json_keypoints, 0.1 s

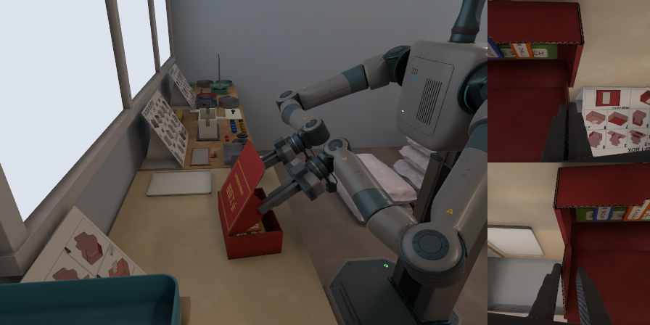R 650 -32 159, 84 -2 -55, 7 99 8, 24. L 633 176 158, 82 16 -55, -24 97 -7, 2. Base. Camera 753 860 644, -8 -89 -45, -100 9 1
{"right": {"points": [550.0, -29.7, 224.4, 649.0, -53.7, 157.2, 652.0, -9.8, 160.6]}, "left": {"points": [534.8, 156.7, 223.7, 630.6, 186.9, 157.2, 635.9, 165.8, 158.8]}, "base": [0.0, 0.0, 0.000]}

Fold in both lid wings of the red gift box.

{"right": {"points": [547.9, -30.8, 226.5, 647.0, -53.8, 159.2, 649.7, -10.1, 162.5]}, "left": {"points": [534.9, 156.7, 223.1, 630.8, 185.5, 156.2, 635.5, 166.1, 157.7]}, "base": [0.1, 0.0, 0.000]}
